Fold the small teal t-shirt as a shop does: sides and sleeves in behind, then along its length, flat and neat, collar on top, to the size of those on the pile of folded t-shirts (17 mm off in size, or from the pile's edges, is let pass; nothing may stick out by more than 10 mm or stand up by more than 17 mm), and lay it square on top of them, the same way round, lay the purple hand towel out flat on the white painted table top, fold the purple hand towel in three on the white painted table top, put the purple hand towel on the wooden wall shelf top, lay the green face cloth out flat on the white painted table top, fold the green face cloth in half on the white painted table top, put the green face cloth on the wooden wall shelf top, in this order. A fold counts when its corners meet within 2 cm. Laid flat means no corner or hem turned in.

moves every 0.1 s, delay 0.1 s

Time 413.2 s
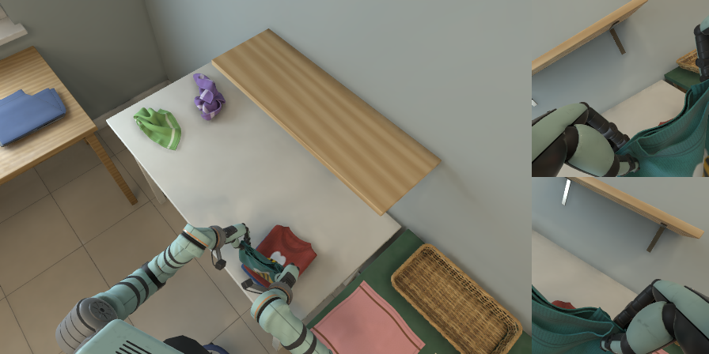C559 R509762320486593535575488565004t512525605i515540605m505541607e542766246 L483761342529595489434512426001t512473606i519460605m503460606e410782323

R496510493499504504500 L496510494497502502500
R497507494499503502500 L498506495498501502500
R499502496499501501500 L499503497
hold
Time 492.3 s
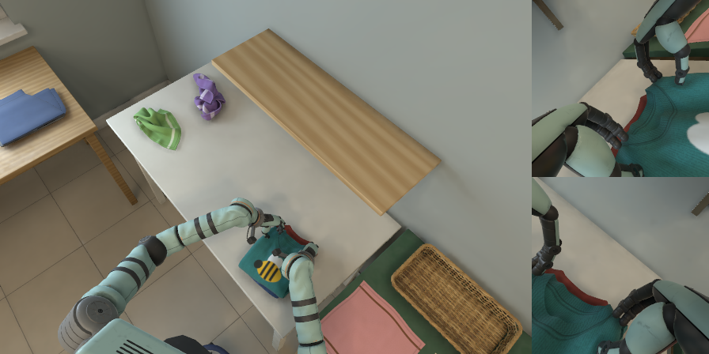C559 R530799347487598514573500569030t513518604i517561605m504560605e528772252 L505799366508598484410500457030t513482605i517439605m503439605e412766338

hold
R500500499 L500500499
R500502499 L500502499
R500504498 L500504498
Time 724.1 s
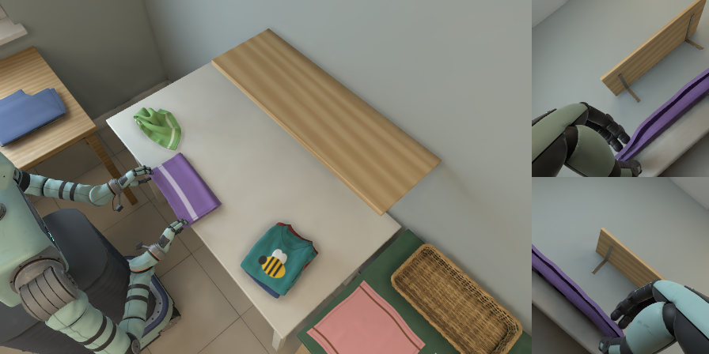C559 R421818382555549567538413532020t513524604i518555606m503556605e394795274 L382817436576550541461586468019t513476604i518445605m504445605e268797417

R499495499t500504500i500494500m500495500 L498495499i500505500m500505500
R499495499t500504500i500494500m500495500 L498495499t500497500i500505500m500505500
R499495499t500504500i500494500m500495500 L499494499t500496500i500505500m500505500
R499495499t500504500i500494500m500495500 L499494499i500505500m500505500
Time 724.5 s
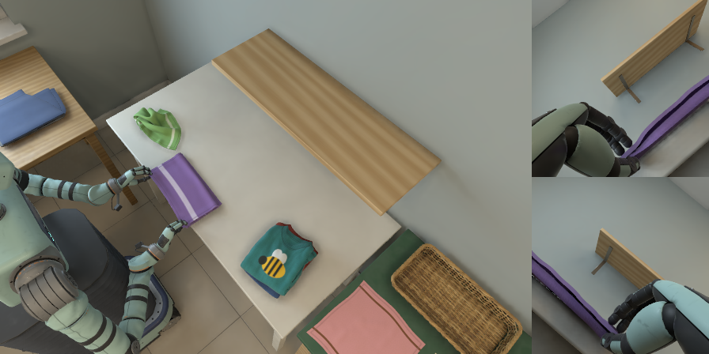C559 R421816382555549567538413532008t513528605i518548606m503550605e394794274 L381815435576550541461586468010t513473604i518451605m504451605e267796417

R499495499t499505500i500493500m500495500 L498495499t500496500i500505500m500505500
R499496499t499505500i500493499m500495500 L498496499t500496500i500506500m500506500
R499496500t500505500i500493498m501494500 L499496499t499495500i500506499m500506499
R499496500t500507500m501494500 L499496499t499494500i500507498m500506499
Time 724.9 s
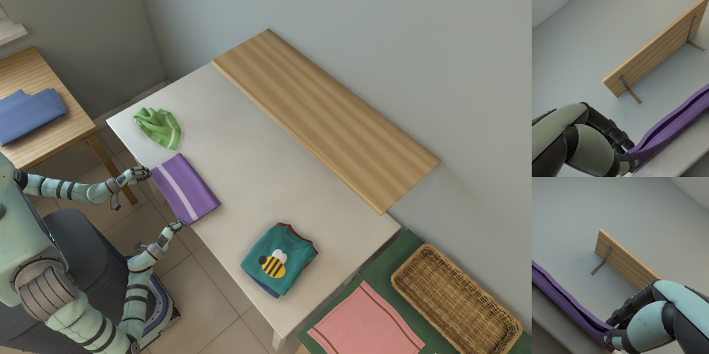C559 R421815382555549567538413532002t513530605i519544606m503544606e394794273 L381814435576550541461586468003t513471605i518455606m503456606e267796417

R499496499t500503499i499494498m500493499 L499496499t500493499i500507498m500507499
Rt501511497i498493498m500496498 Li499503499m500503499
Rt501518493i498488495m500494496 Lt501486495i498508497m501505497
Rt502524491i498486494m501493496 L499499499t502479493i498512495m501508496
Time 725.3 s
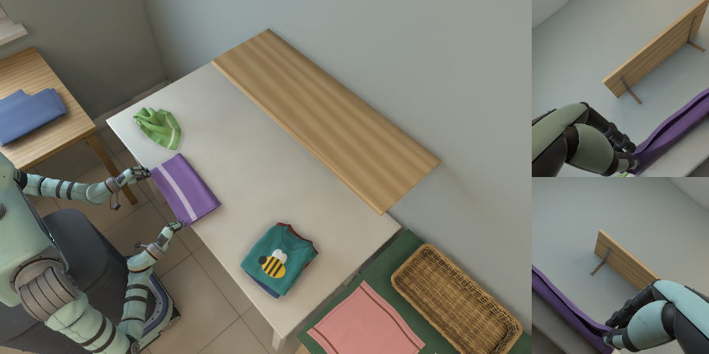C559 R421814382555549567538413532000t512530606i518541605m503541606e394794273 L381813435576550541461586468000t512471606i518459605m503458606e266796417

Lt502477492i498513495m501508496
hold
Lm500508496
hold
hold
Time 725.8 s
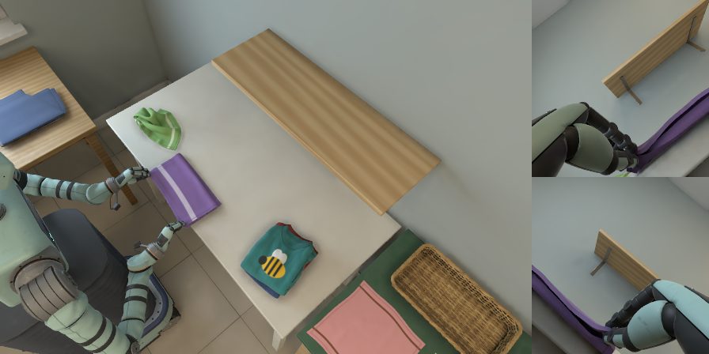C559 R421814382555549567538413532000t512531606i518541605m503541606e394794273 L381813435576550541461586468000t512469606i520461605m503459606e266796417

Lt502477492
hold
Lm502507496
Li496512494m502508496
R499498500500500501500
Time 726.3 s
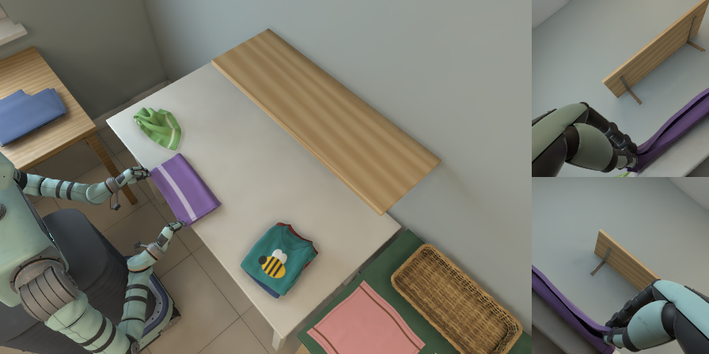C559 R421814382555549567538413532000t512531606i518541605m503541606e394794273 L381813435576550541461586468000t512468606i520460605m504459606e266796417

R500494500499500502500e505498499 L499494500499500501500t502478491
R501490501498500503500 L499489500497500503500
R501485501496499505500 L500485500496500505500
R502480502494499507500 L501481501495500506500e498497505
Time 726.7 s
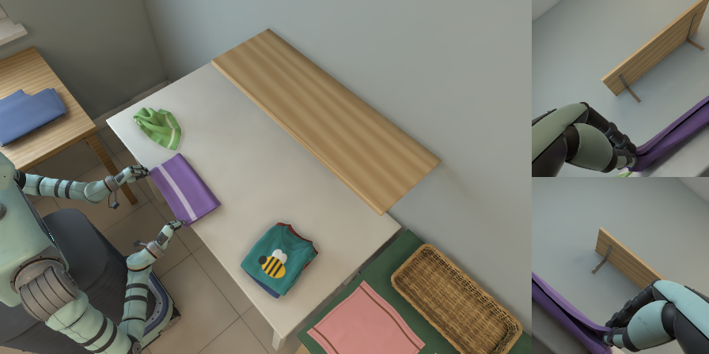C559 R421811382552554566543417535000t512531606i518541605m503541606e396793272 L381810435574555539457583465000t511468606i519460605m504459606e265796416

R504477503494500508500 L501478501494500507500e501496510
R505477504493500508500 L502477503493500508500
R505478504493500508500 L504479503493500509500
R505479504494500508500 L505481503493501508500
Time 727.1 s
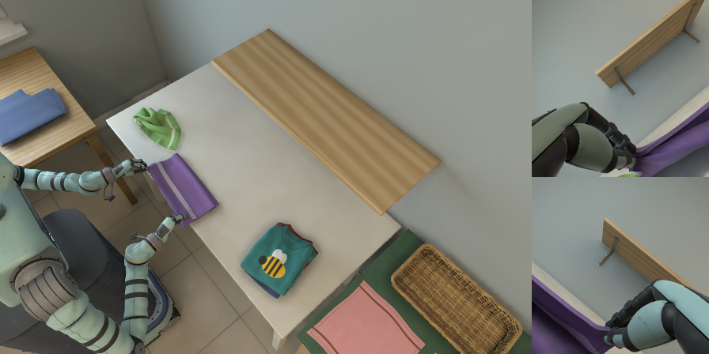C559 R423802384544567560552427543000t512531606i518541605m503541606e400792273 L382801436567567533448574457000t511468606i518460605m504460606e267794422

R504483504495500506500 L504484503495500506500
R503488503496500504500 L503488502496500505500
L501493501
R500497500500500501500
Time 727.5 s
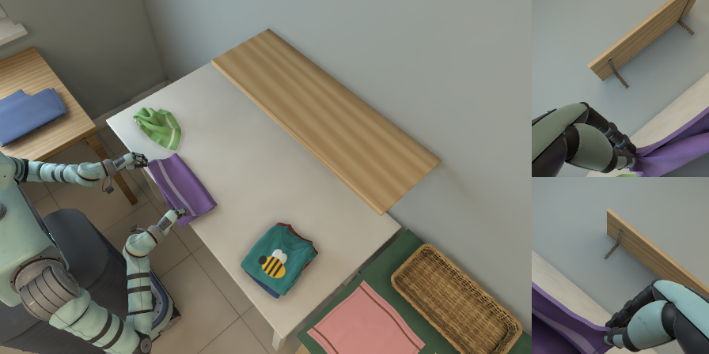C559 R425797385540573556557433547000t512531606i518541605m503541606e404791276 L384797437562573528443567452000t511468606i518460605m504460606e270793427

hold
R499498499
hold
hold
R500499500499500500500 L499502499502500498500
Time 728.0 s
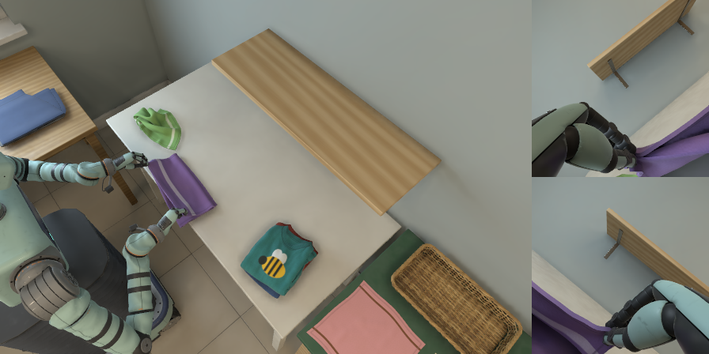C559 R425797385539573556557433547000t512531606i518541605m503541606e404791276 L383797437562573528443567452000t511468606i518460605m504460606e270793427

L498507498503500496500
R500497501499500501500 L497512498504500495500
R500496502499500502500 L496515497506500493500e492505484
R500495504498500502500 L496517497507500492500e492506480
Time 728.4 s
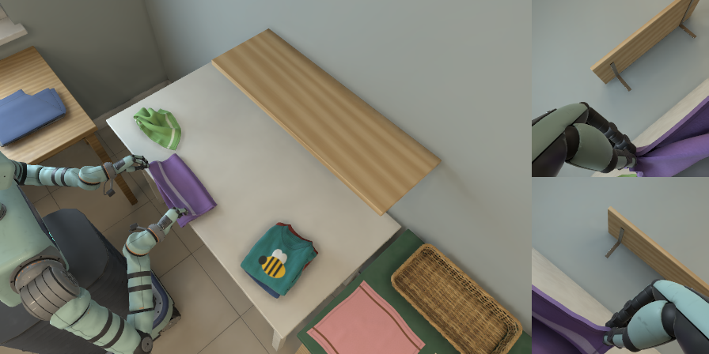C559 R425797386538575555558435548000t512531606i518541605m503541606e405791277 L383802437567566533448574457000t511468606i518460605m504460606e267794422

R501494505498500502500 L496518497507500492500e494507478
R502491507498500502500 L496518497507500492500e497506480
R502489509497501503500 L496517497506500492500e499505486
R501490508497500503500 L497513497505500494500
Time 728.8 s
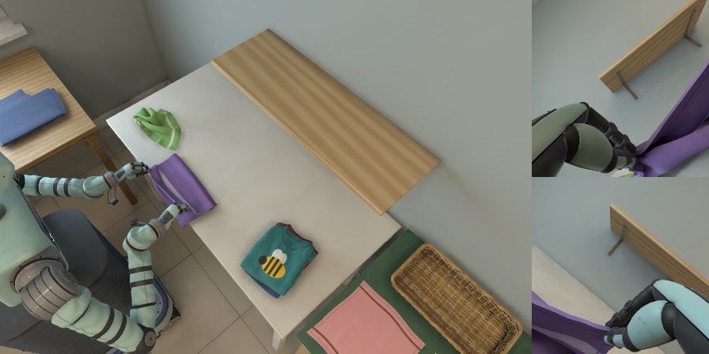C559 R426794389535578551561439551000t512531606i518541605m503541606e407791283 L382810436574554539458584465000t511468606i518460605m504460606e265797413

R500492506498500502500 L498509498504500495500
R500495503499500501500 L499504499
hold
L499498499
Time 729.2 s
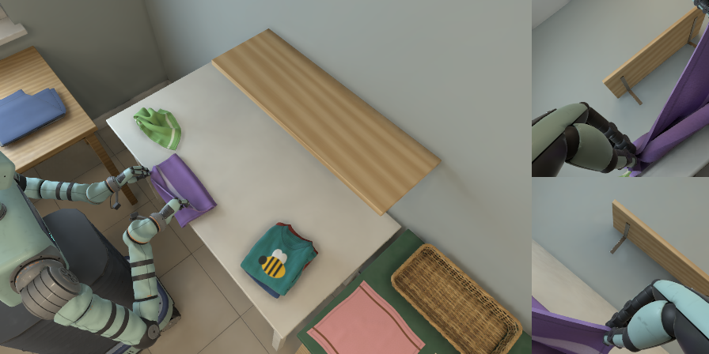C559 R426792391534580550562441552000t512531606i518541605m503541606e408791286 L381813435577549541461587468000t511468606i518460605m504460606e266797413

hold
hold
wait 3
L499498500501500500500t503485494i498507497m500503497
Lt502499498i499493501m499491500
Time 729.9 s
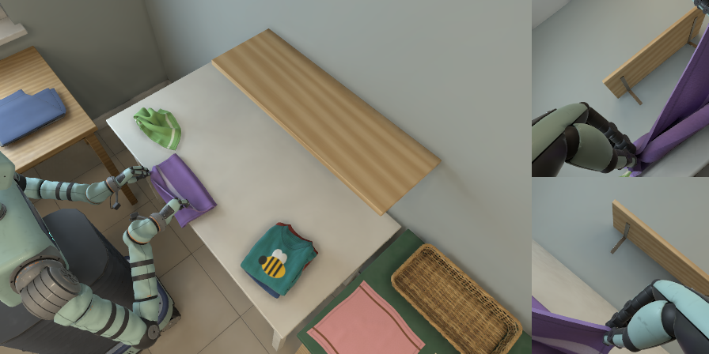C559 R426792391534580550562441552000t512531606i518541605m503541606e408791286 L381812436577549541461587468000t511468606i518460605m504459606e266797413

L500498499t501510499i500485501m500484499
Lt501513500i500483500
R500498500 L499498499t500513500i500484499m501486499
R500496501 L498497498t500506500i499489498m500490499
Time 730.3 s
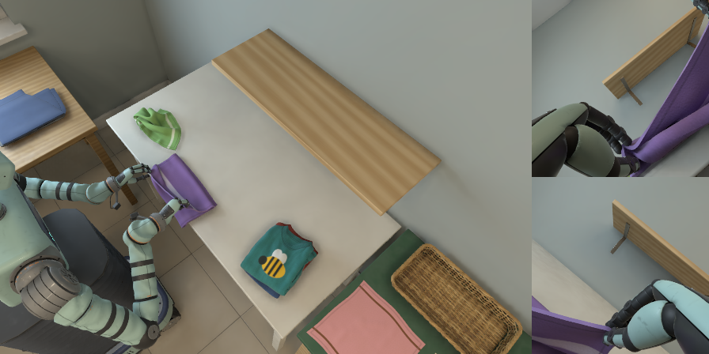C559 R426792391534580550562441552000t512531606i518541605m503541606e408791286 L381812435577549541461587469023t512478605i518443605m503443605e266797413

R499495502 L497497498i499492499m500493499
R499493503 L497498498i499496499
R499491505e504498508 L497498498m501499500
R499489506e505498510 L496497497i499501500m501501500
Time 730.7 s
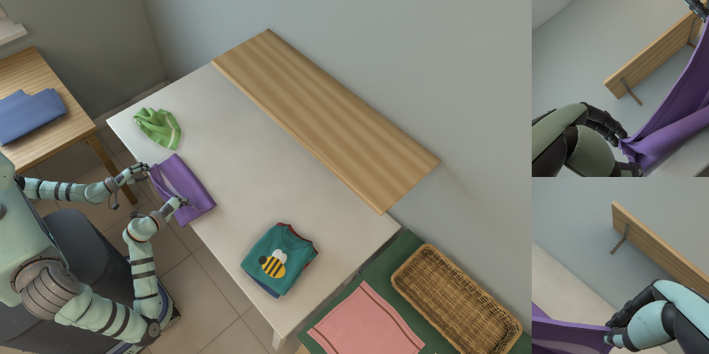C559 R426790393534580550562441552000t512531606i518541605m503541606e409791288 L380812435577549541461587469032t512480605i518436604m503436604e265797413

R499489506e503500511 L496496497i499502500m501503500
R498488507e502501512 L496497497i499503501
R499488507e502500512 L497497497i499503501m500504501
R499490506e502500510 L498498498i500503501
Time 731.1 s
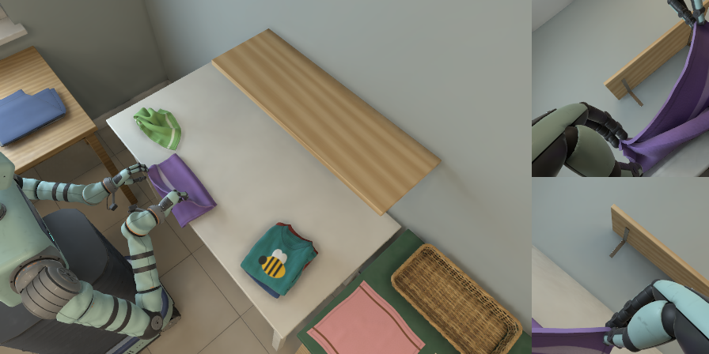C559 R426785396534580550562441552000t512531606i518541605m503541606e410791293 L379811433577549541461587469029t512480605i518438605m503439605e263797412

R499492504e502500508 Li500503500m501504500
R499494502 L499498499i500503500m501503500
R500496501 L499498499
hold
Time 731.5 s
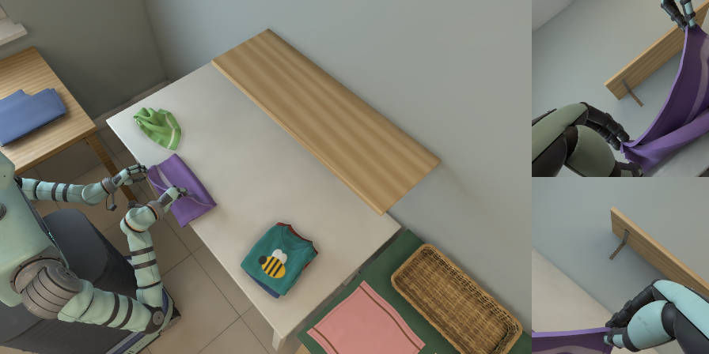C559 R426783397534580550562441552000t512531606i518541605m503541606e410791296 L379811433577549541461587468026t512480605i518442605m504442605e263797412

hold
Li499500500
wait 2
L499500499t500505500i499494500m500494499
Lt500511500i499487500m500487499
L499501499t500511500i499484500m500484499
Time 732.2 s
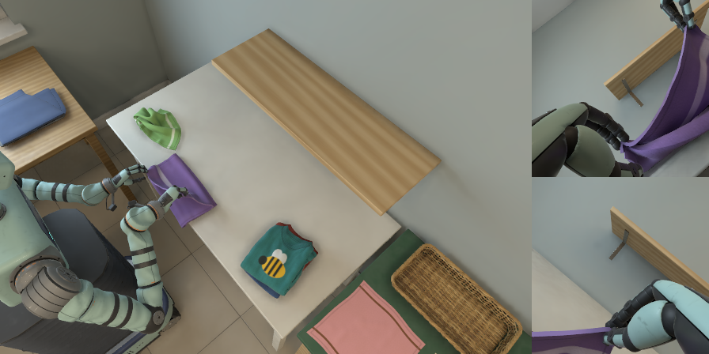C559 R426783398534580550562441552000t512531606i518541605m503541606e410791296 L378811433577549541461587469035t512484605i518437605m503437605e263797412

L499502499i499487499m501487499
L499502499i499491499m501492499
L499502499
L498501499i499499500m501500500
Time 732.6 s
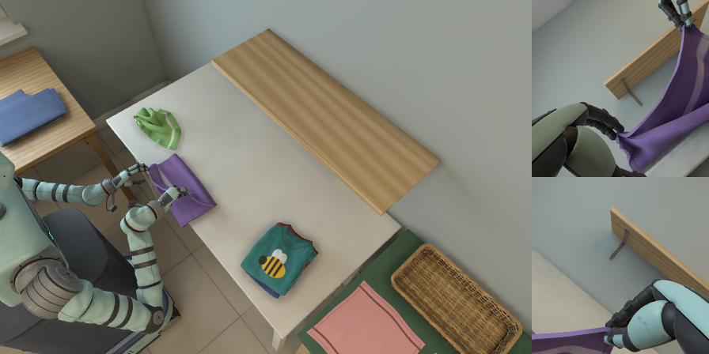C559 R426783398534580550562441552000t512531606i518541605m503541606e410791296 L378813433577549541461587469056t512491605i518423605m503423604e263797412

L498501498i499501500m501502500
Li499503501m501503501
L499500499i499504501m501504501
L499499499i499504500m501504501
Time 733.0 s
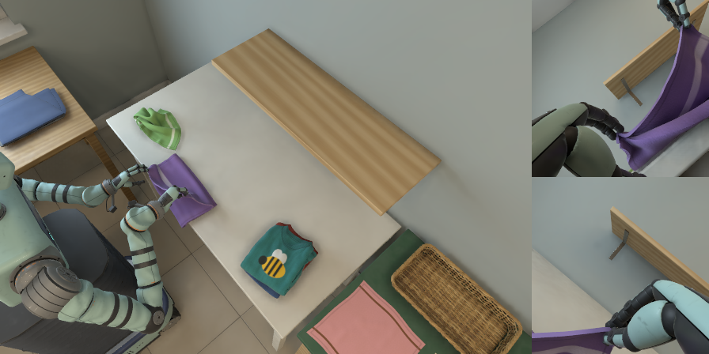C559 R426783398534580550562441552000t512531606i518541605m503541606e410791296 L378814433577549541461587469054t512492605i517426605m503425605e263797412

L498499499i500504500m501504501
Lm501503500
Lm501503500
Li499501500
hold
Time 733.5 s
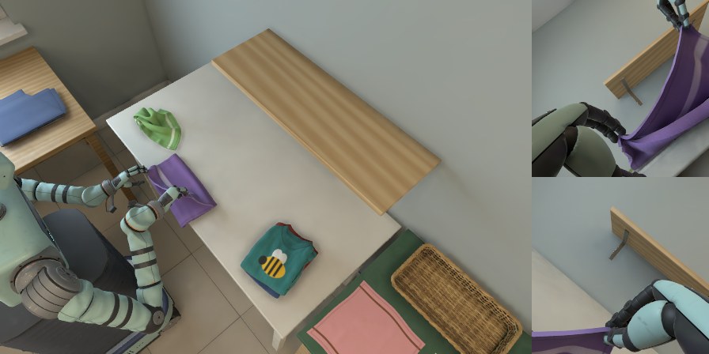C559 R426783398534580550562441552000t512531606i518541605m503541606e410791296 L377814433577549541461587469049t512492605i518430605m504430605e263796412

hold
Li500495500
Li500491500
Li500491499
Li500492499
Li500494499
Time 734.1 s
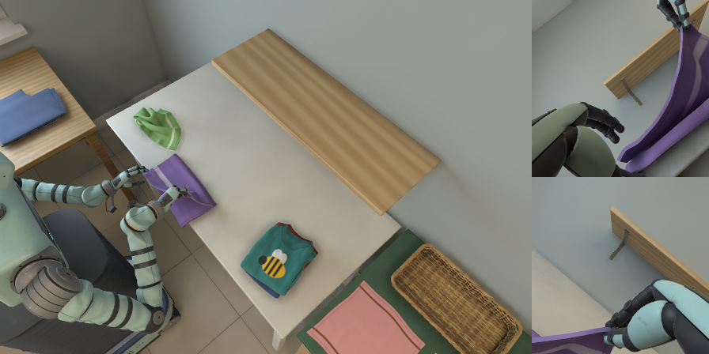C559 R426783398534580550562441552000t512531606i518541605m503541606e410791296 L377814433577549541461587469053t512492605i518422605m504431605e263796412

hold
Li500497500
Li500498500
Li500498500
Li500497500
hold
Li500497499
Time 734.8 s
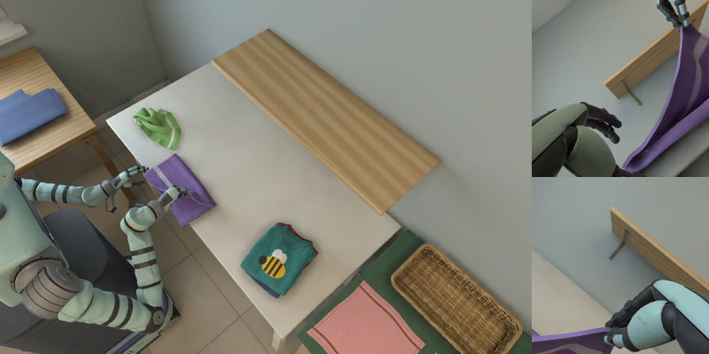C559 R426783398534580550562441552000t512531606i518541605m503541606e410791296 L377814433577549541461587469058t512492605i518413604m504431605e263796412

R499499499 Li500506501m499499500
R498501497501500500500 L499499499500500499500i500512501
R498504495501500499500 L499499498501500499500i500515501
R498508493502500498500 L498499498502499498500t500498500i500501501
R497511492503500497500 L498500498503499497500t501492500i500500501m500502500
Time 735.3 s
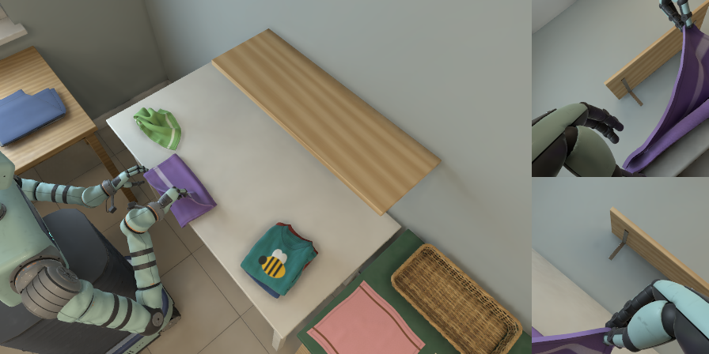C559 R425785396534579551562440551000t512531606i518541605m503541606e409791293 L377814432577548542462587469052t512492605i518425605m503430605e263797411

R496512491503500497500 L498500498503499497500t500501500i500503500m500499500
R496513490503500497500 L498500498503499497500t500502500m500499500
R496514491503500496500e495500484 L498501498503499497500t500501500i500497500m500499500
R496514491503500496500e495499485 L498501498503499497500t500502500i500503499
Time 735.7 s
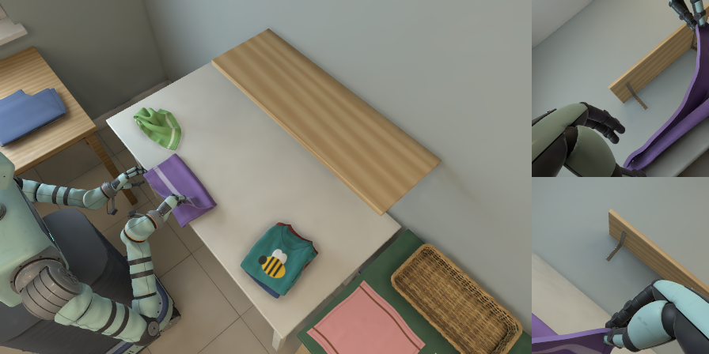C559 R424791393538575554559435548000t512531606i518541605m503541606e406792285 L377814432579542545467590473050t513491605i518427606m503430605e264797411

R496515491504500496500e492501485 L497500498503499497500
R496515491504500495500e490502486 L497500498504499496500i500505499
R495515492504500495500e490502488 L497501499504499496500
R496514493505500495500e490501490 L498500499503499496500
